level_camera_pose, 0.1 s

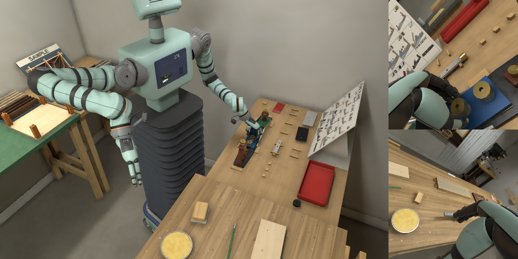R -209 661 616, 1 100 0, 29 0 -96, 81, tips 13 -10 103, 18 89 104, 3 90 105. L 267 1038 1190, -1 100 -2, -94 -1 35, 23, tips 13 -20 104, 21 -55 106, 5 -57 105. Base. Camera 1081, -3 63 77, 100 5 0
R448665404501600500529500404081t500500500i500500500m500500500 L567760548499600498406499535023t500500500i500500500m500500500 B500500500

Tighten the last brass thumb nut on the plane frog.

R448665403 L567760547500600500401500512004t501481495i498509497m500508497
